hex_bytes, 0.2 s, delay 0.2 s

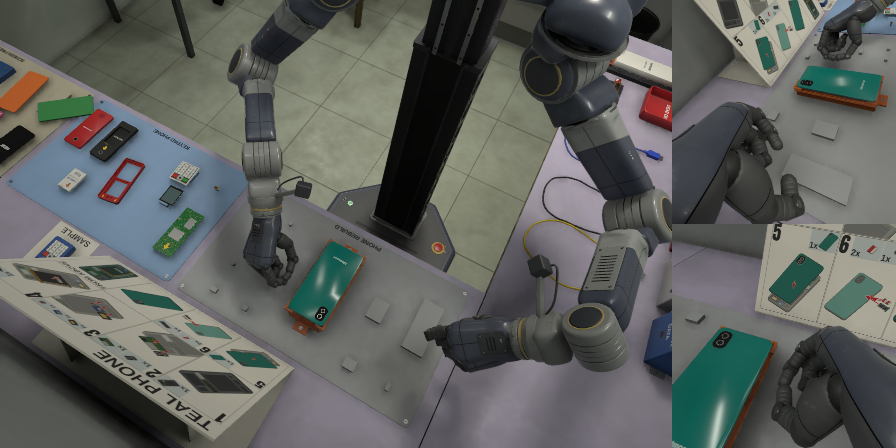R -51 849 350, 46 85 -26, -49 0 -87, 0, tips 17 39 106, 20 51 107, 7 44 68, -10 42 60, -22 41 54. L 232 763 228, -11 91 39, 97 0 26, 17, tips 17 -24 106, 17 -69 108, 6 -43 74, -10 -41 66, -21 -39 59. Base. Camera 880, 4 87 49, 100 -5 0

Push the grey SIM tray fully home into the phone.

6F476465890A791623FFC7F77BB8188008618178008008188017F381580980080D8037FD800800800800D1D800800800800800800800800800800800800800800800800800800
